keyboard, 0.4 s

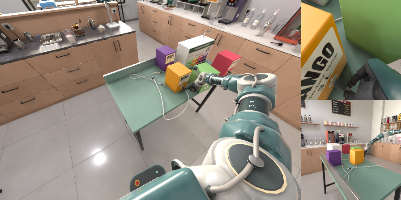R 301 636 596, -64 77 5, 65 51 56, 0, tips 15 38 124, 16 56 125, 7 44 66, -10 40 59, -21 40 53. Base. Camera 686, 0 80 61, 100 0 0

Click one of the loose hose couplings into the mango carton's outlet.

> d1 r1 z3 thumb -2 -17 6 index -3 18 6 middle 0 0 6 ring 0 1 5 little 0 -1 5
